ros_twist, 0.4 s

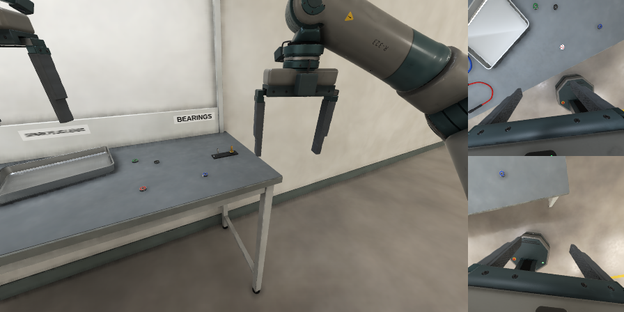R 497 -160 203, 0 0 -100, 0 -100 0, 128. L 515 374 284, 0 0 -100, 0 -100 0, 128. Base. Camera 145 -7 368, 89 -7 -45, -8 -100 0

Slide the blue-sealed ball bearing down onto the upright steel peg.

right_twist: {linear: {x: 0.001, y: 0.002, z: 0.000}, angular: {x: 0.00, y: 0.00, z: 0.00}}
right_gripper: {position: 0.128}
left_twist: {linear: {x: 0.001, y: 0.003, z: -0.001}, angular: {x: 0.00, y: 0.00, z: 0.00}}
left_gripper: {position: 0.128}
cmd_vel: {linear: {x: 0.237, y: 0.180}, angular: {z: 0.000}}
